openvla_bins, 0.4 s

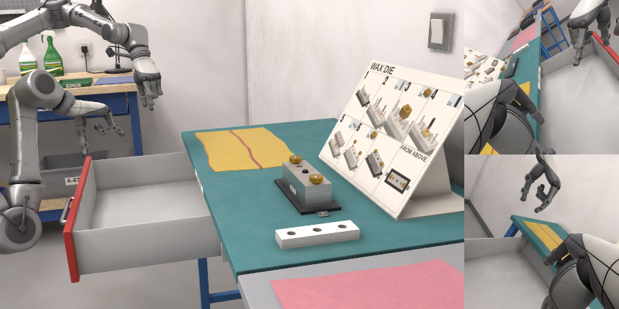R -350 -36 1285, 24 86 45, 72 -47 52, 72, tips 9 -10 133, 16 108 135, 7 47 81, -11 43 72. L -266 -158 1482, 4 95 31, -52 -24 82, 24, tips 14 -23 134, 16 -79 136, 7 -47 80, -11 -44 71. Base. Camera 1278, -4 -95 -31

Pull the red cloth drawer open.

128 128 129 128 128 128 176 128 128 128 128 128 128 128 128 128 128 128 128 128 128 130 128 128 128 59 128 128 128 128 128 128 128 128 128 128 128 128 131 133 128
